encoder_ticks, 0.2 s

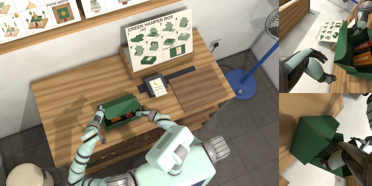R joints 13 11 -29 116 23 -32 -81, 499 -15 103, 99 3 -12, -3 100 0, 0, tips 13 31 103, 17 40 104, 4 41 103. L joints 25 44 3 139 74 -91 22, 468 213 221, 49 -2 -87, -64 68 -37, 50, tips 13 -8 105, 18 -70 105, 4 -70 105. Torso joints 202. Base. Camera -12 260 1604, 34 -20 -92, -37 -93 6
2195,2178,1715,3368,2306,1686,1131,0,13,31,103,17,40,104,4,41,103,2328,2544,2083,3628,2895,1016,2300,50,13,-8,105,18,-70,105,4,-70,105,202,0,0,2048

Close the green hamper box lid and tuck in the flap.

2196,2180,1715,3363,2308,1684,1133,0,19,61,86,15,16,87,4,32,97,2398,2533,2023,3632,2879,934,2491,50,13,-8,105,19,-71,106,4,-70,105,203,0,0,2048
